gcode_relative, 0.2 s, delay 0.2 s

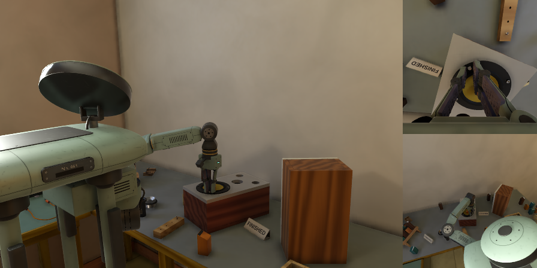R 675 16 174, 0 0 -100, -11 99 0, 13. Base. Camera -332 -899 701, 71 67 -21, 69 -73 -3

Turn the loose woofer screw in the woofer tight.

G91 G1 X-1.8 Y2.0 Z-0.2 A-0.3 B-0.3 C24.6 S13.5
